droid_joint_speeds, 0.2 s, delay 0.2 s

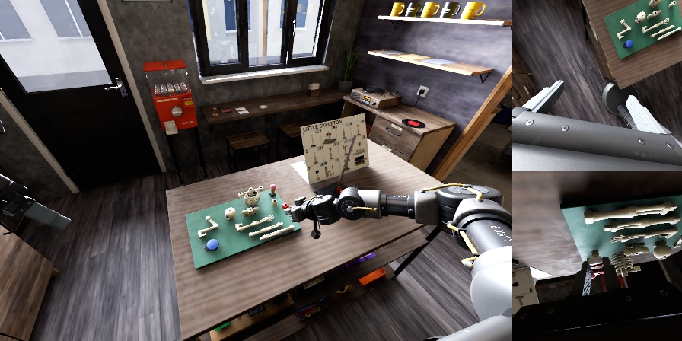R joints 61 53 -92 100 -18 -32 -88, 611 -296 91, 67 22 -71, -30 95 1, 22. L joints 144 49 -121 125 -68 24 136, 457 298 442, 23 -13 -96, -50 -86 0, 110. Torso joints 864. Base. Camera 133 -23 731, 75 -20 -63, -26 -97 0

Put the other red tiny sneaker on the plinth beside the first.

[0.00, 0.21, -0.05, -0.54, 0.13, 0.64, -0.13, 1.00, 0.00, -0.01, 0.00, 0.00, 0.00, 0.00, 0.01, 0.00, 0.001, 0.000, 0.000, 0.00]
